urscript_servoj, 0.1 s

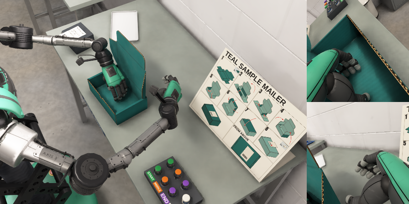R joints 59 49 -66 72 140 -38 -20, 594 -149 986, -9 82 -56, 96 23 18, 52, tips 15 13 125, 21 81 125, 4 80 125, -13 80 121, -27 83 109. L joints 44 26 -53 82 75 -68 -55, 465 25 837, 1 0 -100, 0 100 0, 52, tips 15 -14 124, 21 -80 125, 4 -80 125, -12 -81 122, -27 -83 109. Torso joints 316. Base. Camera 166 -848 1947, 30 53 -79, 86 -51 -1
servoj([1.0276, 0.8619, -1.1551, 1.2649, 2.4406, -0.6567, -0.3564]) # right
rq_move(116) # right
set_thumb([0.015, 0.013, 0.125]) # right
set_index([0.021, 0.081, 0.125]) # right
set_middle([0.004, 0.080, 0.125]) # right
set_ring([-0.013, 0.080, 0.121]) # right
set_little([-0.027, 0.083, 0.109]) # right
servoj([0.7610, 0.4493, -0.9195, 1.4305, 1.3088, -1.1917, -0.9553]) # left
rq_move(118) # left
set_thumb([0.015, -0.014, 0.124]) # left
set_index([0.021, -0.080, 0.125]) # left
set_middle([0.004, -0.080, 0.125]) # left
set_ring([-0.012, -0.081, 0.122]) # left
set_little([-0.027, -0.083, 0.109]) # left
set_torso([0.316])
set_base([0.000, 0.000, 0.0000])

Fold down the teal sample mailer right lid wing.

servoj([1.0000, 0.8866, -1.1358, 1.3045, 2.4491, -0.7145, -0.3807]) # right
set_index([0.021, 0.080, 0.125]) # right
set_ring([-0.013, 0.081, 0.121]) # right
servoj([0.7514, 0.4435, -0.9254, 1.3948, 1.3077, -1.1817, -0.9835]) # left
rq_move(99) # left
set_thumb([0.012, -0.008, 0.125]) # left
set_index([0.022, -0.080, 0.125]) # left
set_middle([0.004, -0.082, 0.126]) # left
set_ring([-0.012, -0.080, 0.122]) # left
